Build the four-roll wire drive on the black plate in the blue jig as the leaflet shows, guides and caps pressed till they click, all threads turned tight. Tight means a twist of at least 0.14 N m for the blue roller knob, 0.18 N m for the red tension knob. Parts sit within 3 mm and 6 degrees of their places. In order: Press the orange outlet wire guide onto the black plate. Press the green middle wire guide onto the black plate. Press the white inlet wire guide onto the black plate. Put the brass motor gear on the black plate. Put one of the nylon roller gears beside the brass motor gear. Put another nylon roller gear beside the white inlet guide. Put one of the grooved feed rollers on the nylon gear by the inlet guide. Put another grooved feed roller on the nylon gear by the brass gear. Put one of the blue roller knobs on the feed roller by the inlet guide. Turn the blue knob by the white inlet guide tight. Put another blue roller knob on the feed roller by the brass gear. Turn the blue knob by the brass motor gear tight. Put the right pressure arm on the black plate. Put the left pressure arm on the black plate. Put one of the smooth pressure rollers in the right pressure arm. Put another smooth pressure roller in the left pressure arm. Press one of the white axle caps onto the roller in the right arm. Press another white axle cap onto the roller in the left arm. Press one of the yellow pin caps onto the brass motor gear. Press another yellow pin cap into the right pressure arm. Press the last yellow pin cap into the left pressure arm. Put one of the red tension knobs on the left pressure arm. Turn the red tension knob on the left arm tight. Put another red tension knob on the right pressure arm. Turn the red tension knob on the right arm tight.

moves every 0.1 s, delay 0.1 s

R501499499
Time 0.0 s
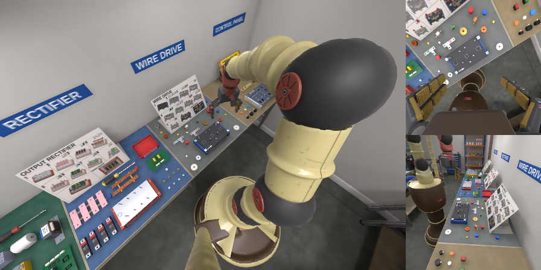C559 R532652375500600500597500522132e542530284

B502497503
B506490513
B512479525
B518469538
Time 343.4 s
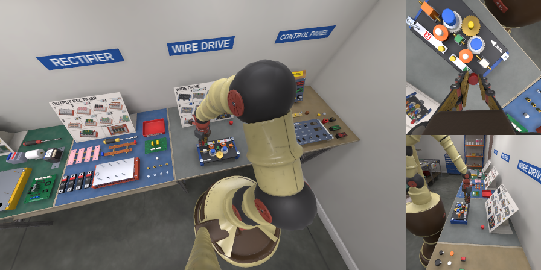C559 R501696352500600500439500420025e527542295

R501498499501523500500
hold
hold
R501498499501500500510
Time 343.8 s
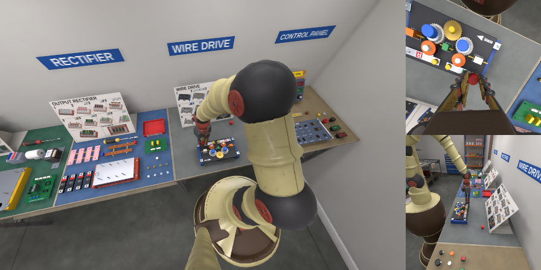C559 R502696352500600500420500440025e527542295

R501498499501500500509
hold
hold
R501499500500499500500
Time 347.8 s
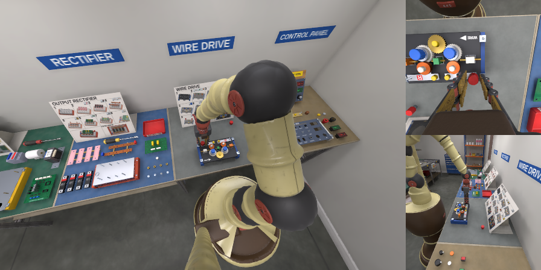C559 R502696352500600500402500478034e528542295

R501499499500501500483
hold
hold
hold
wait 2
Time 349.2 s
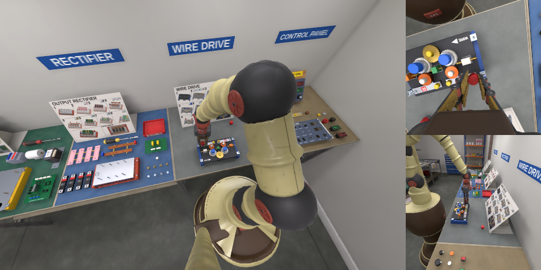C559 R502696352500600500401500511025e527542295

R501498499500555500500
R501498499500555500500
R501498499500555500500
R501498499500555500500
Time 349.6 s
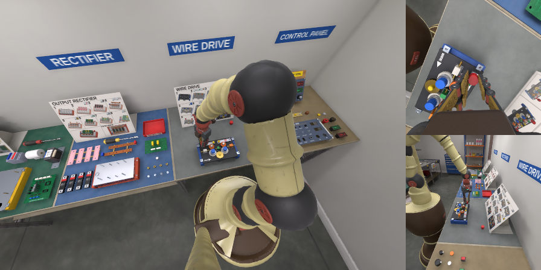C559 R502696352500600500438500578025e528542295

R501498499500555500500
R501498499500555500500
R501498499500555500500
R501498499500555500500
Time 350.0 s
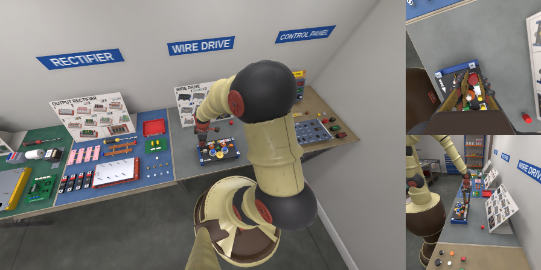C559 R501696352500600500513500599025e527542295

R501498499500555500500
R501498498500555500500
R501498498500555500500
R501498498500556500500
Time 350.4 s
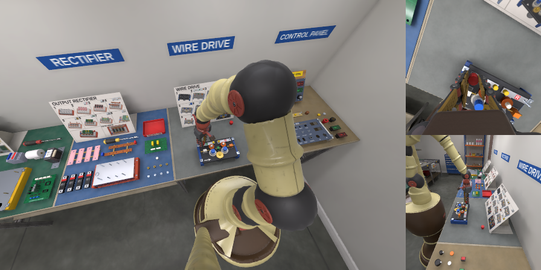C559 R501696352500600500580500560025e527542295

R501498498500556500500
R501498498500555500500
R501498498500555500500
R500498498500555500500
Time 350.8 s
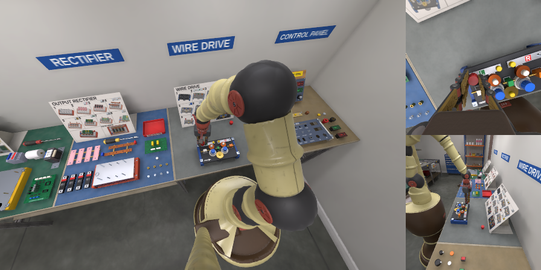C559 R502696352500600500599500483025e527542295

R500498498500555500500
R500498498500555501500
R500498499500555501500
R500498499500548501500
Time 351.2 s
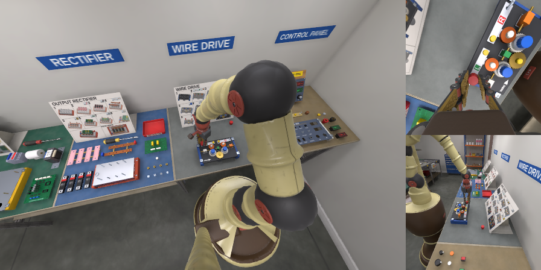C559 R501696352500600500557500418025e527542295

R500498499500539501500
R501498499500525500500
R501498499500511500500
hold
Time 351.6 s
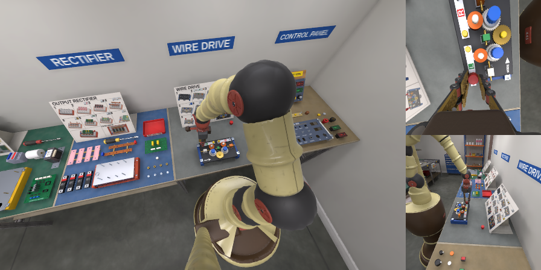C559 R501696352501600500505500400026e527542295

hold
R501498499500507500500
R502498499500515500500
R501498499501522501500
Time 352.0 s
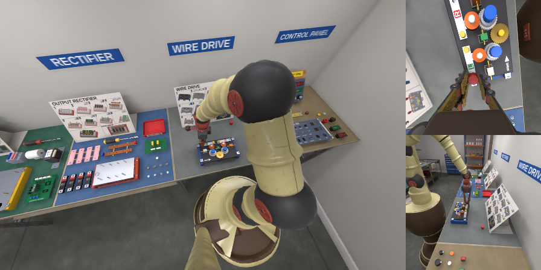C559 R501696352500600500500500400025e527542295

R501498499501526501500
R501498499499524500500
R501498499499519500500
R501498499500512500500
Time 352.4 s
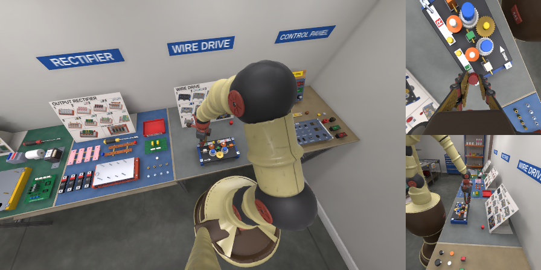C559 R501696352500600500468500405026e527542295

hold
hold
hold
R501498499501501500510
R501498499501501500509
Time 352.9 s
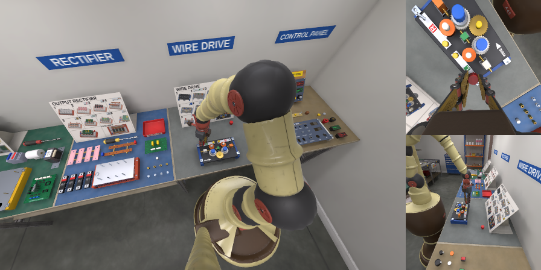C559 R501696352500600500459500409025e527542295

hold
hold
hold
R502499499
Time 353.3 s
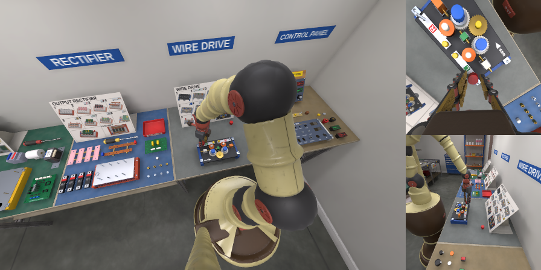C559 R501696352500600500459500409035e527542295

R502499499500493500500
R501499499500482500500
R501499499500470500500
R501498499500459500500
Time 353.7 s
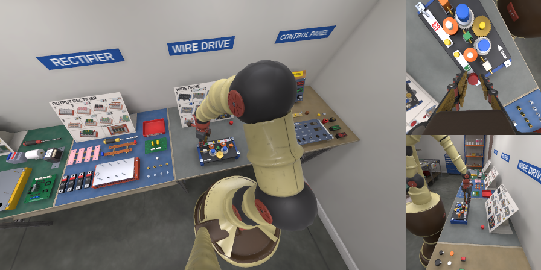C559 R501696352500600500469500405034e527542295

R501498500500453500500
R501498500500451500500
R502499499500450500500
R502499499500450500500
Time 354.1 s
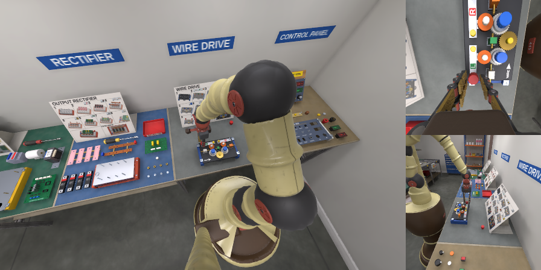C559 R501696352500600500533500406034e527542295

R501498499500455500500
R501498499500463500500
R501493499500475500500
R501485499500488500500
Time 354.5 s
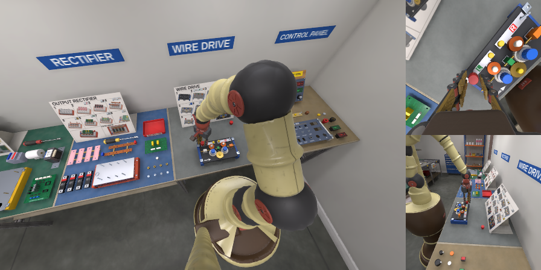C559 R501696352500600500583500445034e527542295

R506480504
R514484511500499501500
R524490522500496501500
R533496531499491500500
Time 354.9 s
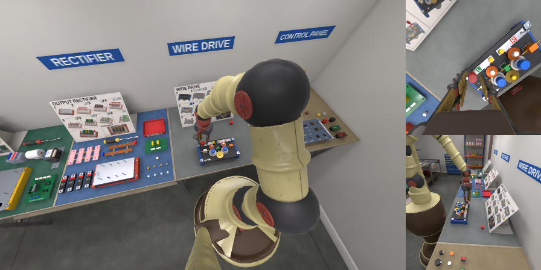C559 R504690354500600501589500454034e530539292

R539499536500487499500
R541501538500484499500
R541501537501483499500
R541502537501482499500
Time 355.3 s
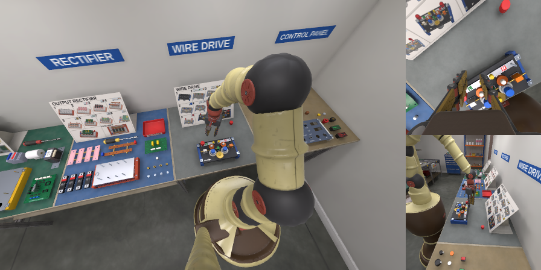C559 R518690368499600499596500470034e535542300

R541504537501482499500
R541506538501481499500
R541508538501482499500
R540509537501483499500
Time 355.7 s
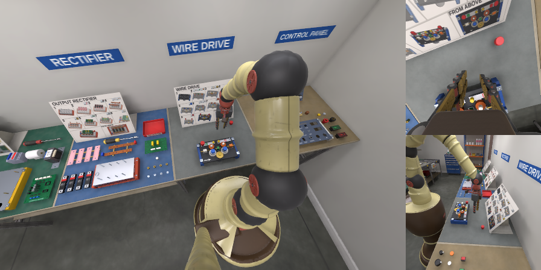C559 R535692384499600499600501496034e541546311

R537511534501486499500
R533513531501488499500
R527514525501492499500
R520514518501496500500
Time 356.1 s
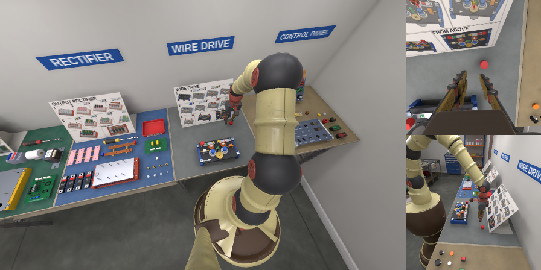C559 R550697398500600499598501518034e547554323

R512512511
R506509505
R502505501
R500502500501500499500
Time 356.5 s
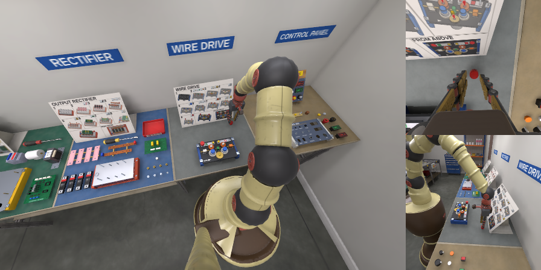C560 R556703403499600499598501521034e550559328

hold
R499498499
hold
R499498499501500500506
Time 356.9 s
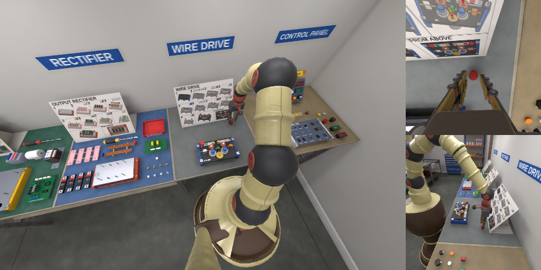C559 R557704404500600500598500521034e550560329

hold
R500499499500500500500
hold
R500498499
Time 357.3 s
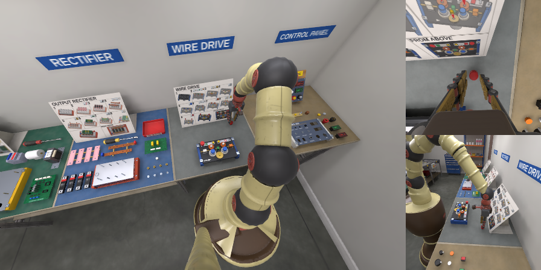C559 R556704404500600500598500521034e550560329

hold
R500502498
R501509498
R501514498
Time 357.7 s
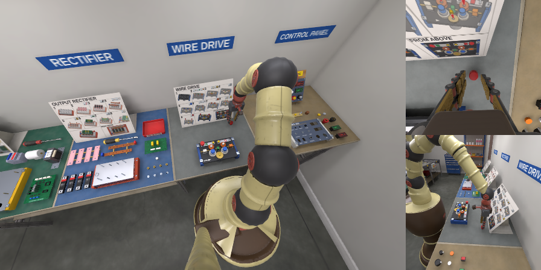C559 R557704404500600500598500521040e550560329

R500514499
R500510499
R500506498
R500502498
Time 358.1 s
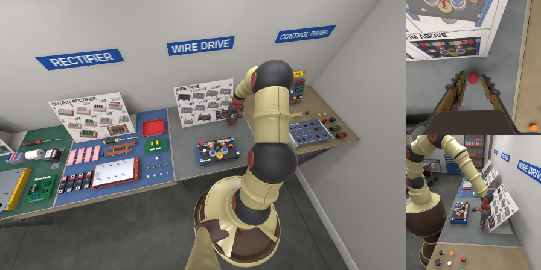C560 R557710404500600500598500521040e551563332

hold
hold
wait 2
R499498499
R498498499
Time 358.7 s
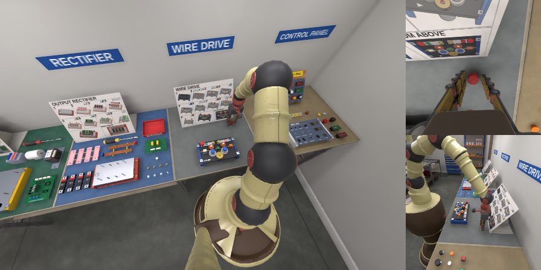C559 R557711404500600500598500521040e551564332

hold
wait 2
R500499499500500500476
hold
hold
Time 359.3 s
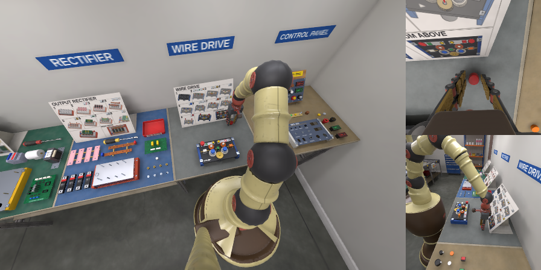C559 R556711404500600500598500521040e551564332

hold
hold
hold
hold
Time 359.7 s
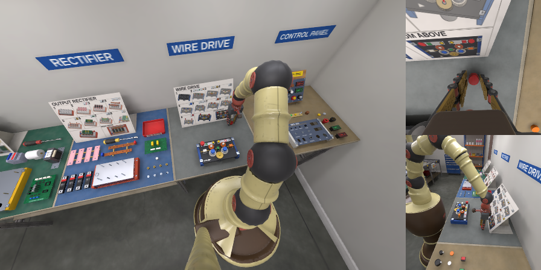C559 R556711404500600500598500521029e551564332

hold
hold
hold
hold
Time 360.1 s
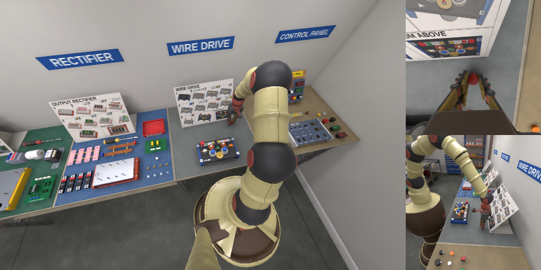C559 R556711404500600500598500521025e551564332

hold
R499485497500498500500
R499472494500496500500
R498464488501490500500
R496466481500485500500
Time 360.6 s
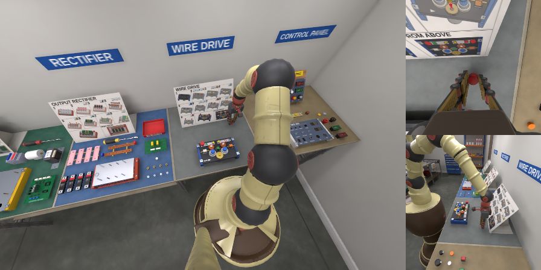C560 R556706402500600500597500524025e550560329

R494471478500483500500
R494477476499483500500
R494482474499482500500
R494484474499482500500
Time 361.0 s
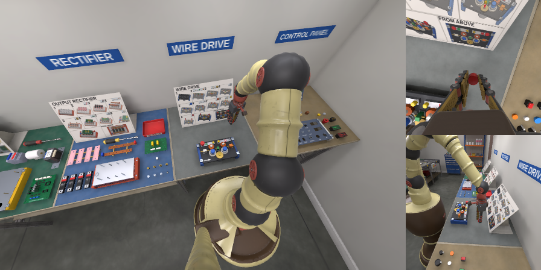C559 R554694395500600501589500546025e549551319

R494486473499482500500
R494487472500482500500
R494488472500482500500
R493489471500482500500
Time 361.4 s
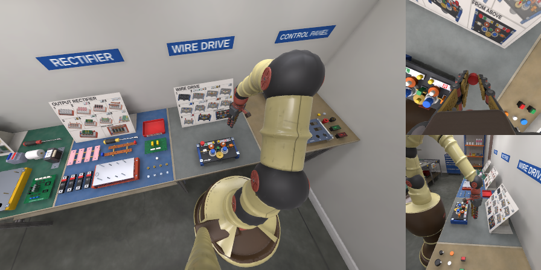C559 R552689384500600501574500568025e547545308

R493492469499483500500
R493494468499484500500
R494496469499487500500
R494498471500490500500
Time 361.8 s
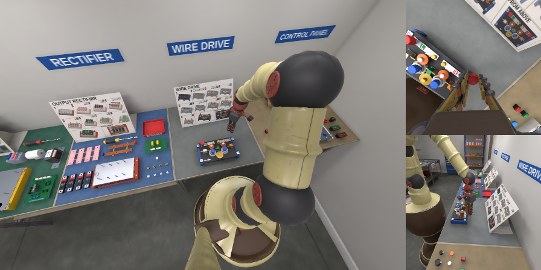C559 R549685372500600501554499584025e546540298

R495501477500495500500
R496503484
R498505492499500500500
R500505497
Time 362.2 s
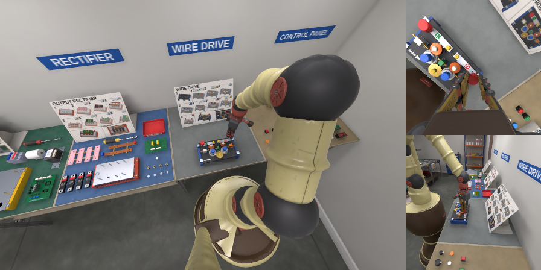C559 R547686362500600501547499588025e545538292

R501504499
hold
hold
R501499499
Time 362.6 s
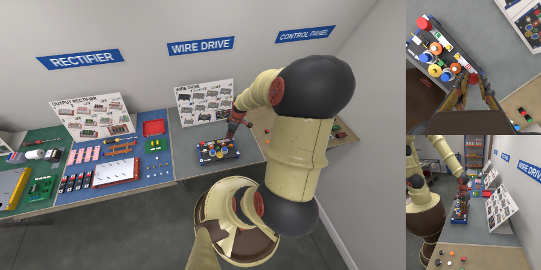C559 R546688361500600500547500589025e545539293

hold
R500499499
hold
R501500499
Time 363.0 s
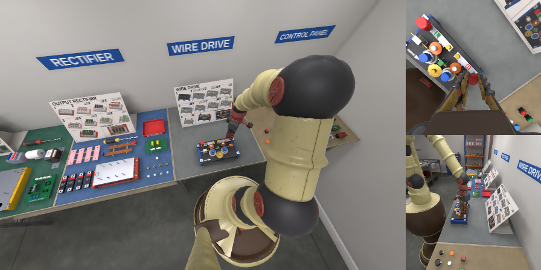C559 R546688361500600500547500588025e545539293

R502503500
R501505500
R501505500
R500504499
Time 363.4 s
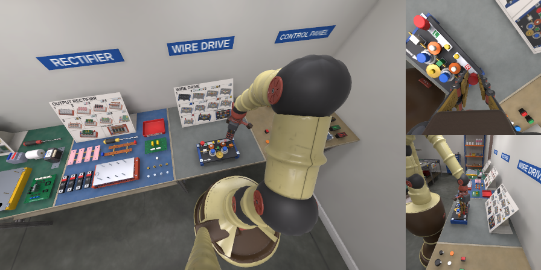C559 R547690362500600500547500588025e545539295

R500504499
R500504499
R501504499
R501504499
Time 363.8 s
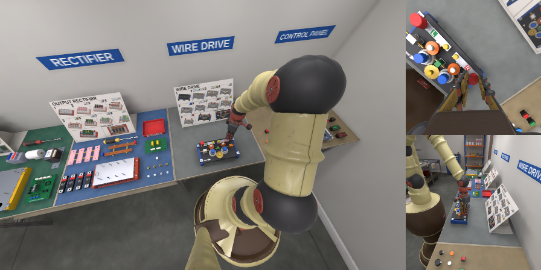C559 R547693362500600500547500588025e545540297

R500504499
R500504499
R500503499
hold
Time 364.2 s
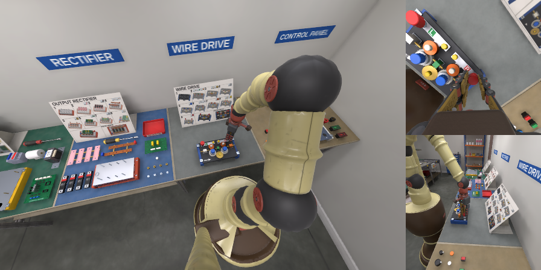C559 R547695362500600500547500589025e545541298

hold
R500500500500513500500
R500500500500528500500
R500500500501541500500
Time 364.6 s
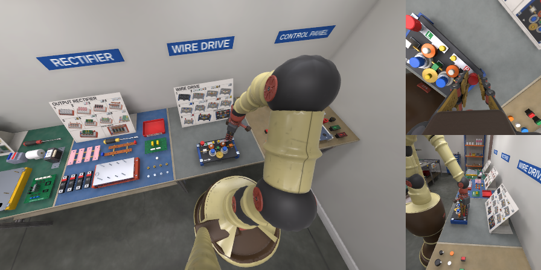C559 R547695362500600500557500582025e545542299

R500500500501549500500
R501500500500554500500
R501500500500555500500
R501500500501555500500
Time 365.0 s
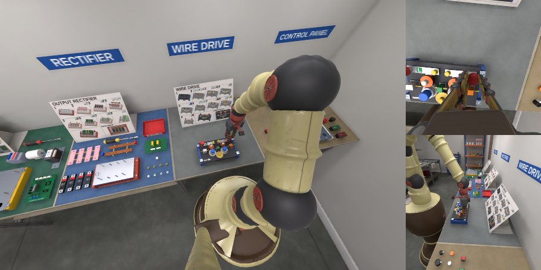C559 R547695362500600500597500525025e545542299

R501500499501555500500
R501500499500555500500
R501500499500555500500
R501500499501555500500
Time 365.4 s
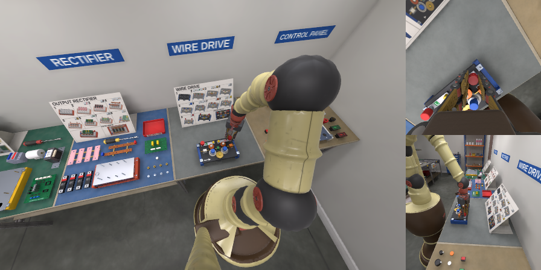C559 R547695362500600500586500449025e545542299

R501500499501555500500
R501500499500555500500
R501500499500555500500
R501500499501555500500
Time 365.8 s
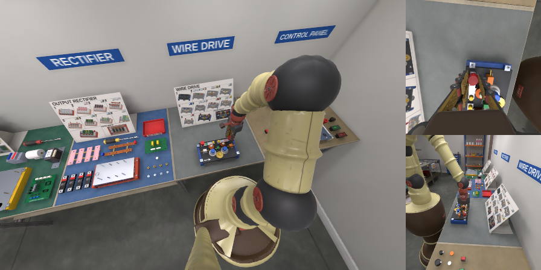C559 R547695362500600500524500403025e546542299

R501500499501555500500
R501500499500555500500
R501500499500555500500
R500500499500555500500
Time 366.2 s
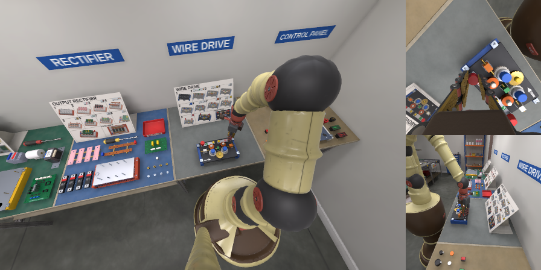C559 R547695362500600500448500415025e546542299

R500500499500554500500
R500500499500547500500
R501500499501536500500
R501500499500521500500
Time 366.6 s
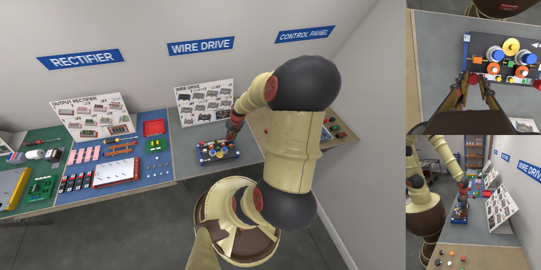C559 R547695361500600500405500470025e545542299

R501500499500508500500
hold
hold
R501498499
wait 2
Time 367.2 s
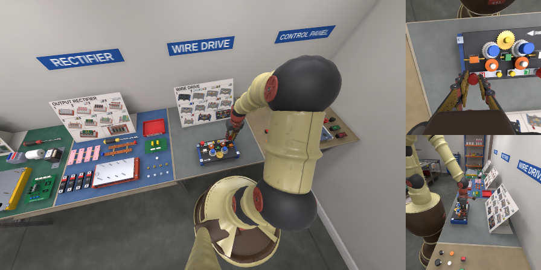C559 R547695361500600500402500482025e545542298

hold
R501499499500500500510
R501499499500500500509
hold
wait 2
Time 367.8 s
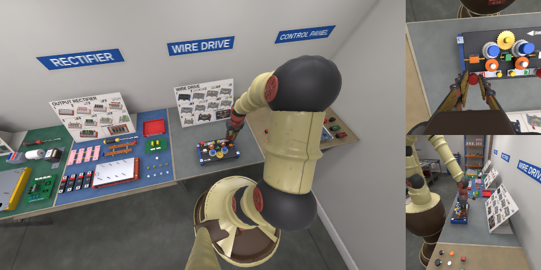C559 R547695361500600500402500482029e545542298

hold
R500498499500495500500
R500499499500483500500
R500500499500470500500
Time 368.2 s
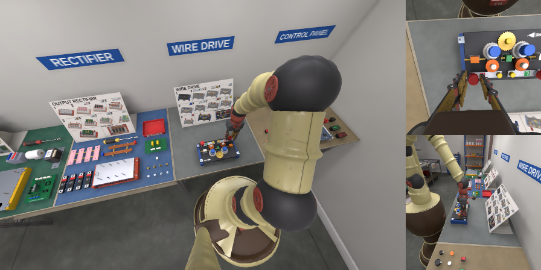C559 R547695361500600500403500476034e545542298

R500500499500458500500
R500498499500451500500
R500498499500448500500
R501498499500447500500
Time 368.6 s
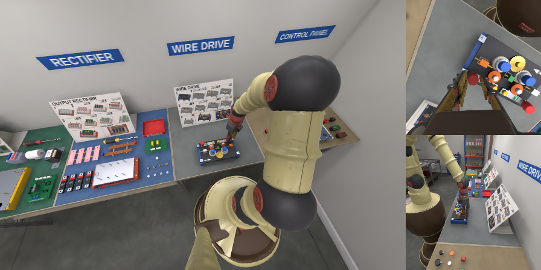C559 R547695361500600500435500424034e545542299

R501499499500447500500
R501498500500447500500
R500498499500447500500
R500498499500447500500
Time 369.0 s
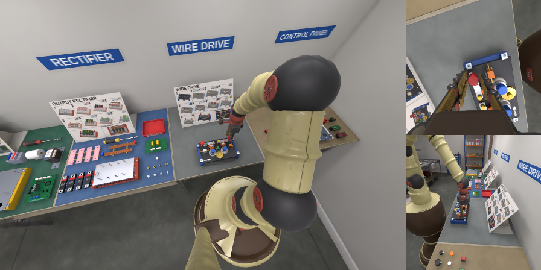C559 R547695361501600500507500400034e545542299

R500499499500447500500
R501499499500448500500
R501498499500448500500
R501498499500447500500
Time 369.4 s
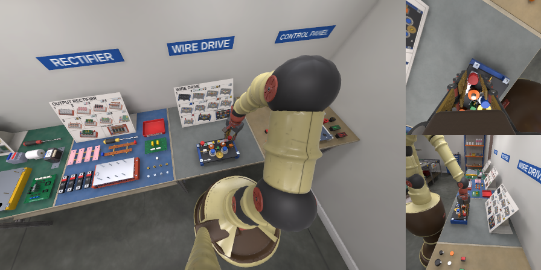C559 R547695361501600500574500433034e545542298

R500498499500447500500
R500499499500447500500
R500499499500447500500
R501499499500447500500
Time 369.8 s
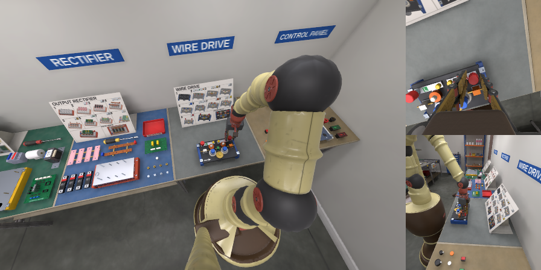C559 R547695361500600500600500504034e545541298

R501498499500447500500
R500498499500448500500
R500498499500448500500
R500499499500447500500
